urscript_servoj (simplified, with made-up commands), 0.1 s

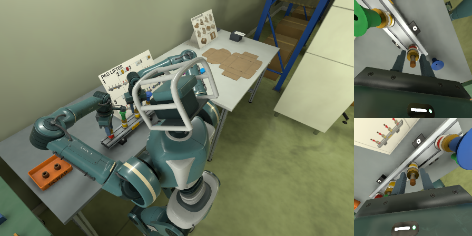R joints -59 141 63 110 -70 77 -89, 422 -158 934, 0 0 -100, -47 -88 0, 37. L joints 121 18 -116 102 -63 71 111, 417 42 934, 0 0 -100, -63 77 0, 37. Torso joints 309. Base. Camera -224 419 1734, 38 -60 -71, -80 -59 7
right: servoj([-1.0382, 2.4566, 1.1037, 1.9234, -1.2233, 1.3359, -1.5475])
right: rq_move(170)
left: servoj([2.1096, 0.3197, -2.0241, 1.7731, -1.0939, 1.2420, 1.9415])
left: rq_move(170)
set_torso([0.309])
set_base([0.000, 0.000, 0.0000])

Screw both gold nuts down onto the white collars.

right: servoj([-1.0398, 2.4562, 1.1074, 1.9213, -1.2228, 1.3392, -2.0324])
left: servoj([2.1669, 0.2941, -2.0927, 1.7760, -1.0342, 1.1856, 2.3456])
set_base([0.000, 0.000, -0.0001])
